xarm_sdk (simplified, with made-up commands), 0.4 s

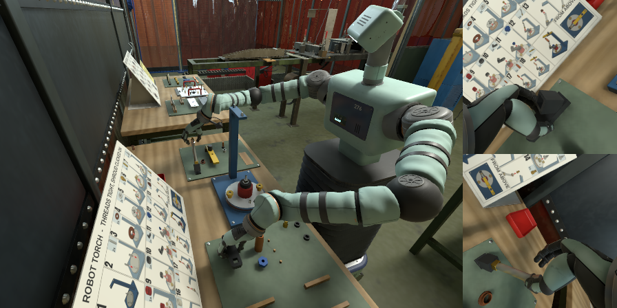R 667 -275 147, 0 -26 -97, 100 2 0, 30, tips 13 18 104, 20 60 105, 5 61 105. L 648 220 35, 0 0 -100, -100 5 0, 25, tips 13 -21 104, 19 -59 105, 5 -59 104. Base. Camera 781 569 624, -28 -79 -55, -95 32 1
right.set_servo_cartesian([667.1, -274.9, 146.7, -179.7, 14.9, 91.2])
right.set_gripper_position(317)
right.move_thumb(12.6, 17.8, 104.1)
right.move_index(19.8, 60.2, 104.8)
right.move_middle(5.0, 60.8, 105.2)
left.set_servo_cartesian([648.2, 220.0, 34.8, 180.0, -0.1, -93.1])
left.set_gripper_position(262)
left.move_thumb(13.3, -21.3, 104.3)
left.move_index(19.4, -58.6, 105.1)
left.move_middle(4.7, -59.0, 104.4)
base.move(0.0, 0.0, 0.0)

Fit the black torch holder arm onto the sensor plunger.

right.set_servo_cartesian([667.1, -274.8, 146.7, -179.8, 14.8, 91.2])
right.move_thumb(12.6, 17.7, 104.0)
right.move_index(19.8, 59.5, 105.1)
right.move_middle(4.9, 61.0, 105.3)
left.set_servo_cartesian([621.3, 248.2, 50.6, 180.0, -0.2, -78.8])
left.set_gripper_position(106)
left.move_thumb(15.9, -47.8, 93.9)
left.move_index(18.0, -44.0, 101.0)
left.move_middle(4.4, -45.7, 99.6)
